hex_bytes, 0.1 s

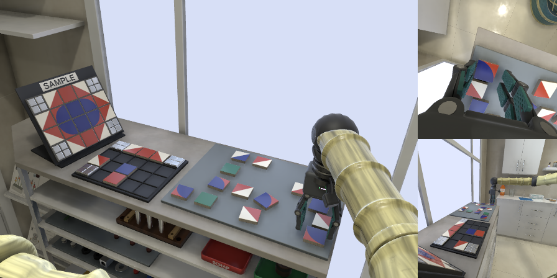R 251 574 621, 0 100 1, -91 0 42, 57. Camera 630, 0 50 87, 100 -1 0

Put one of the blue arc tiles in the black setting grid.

8018037FE8008008007EB
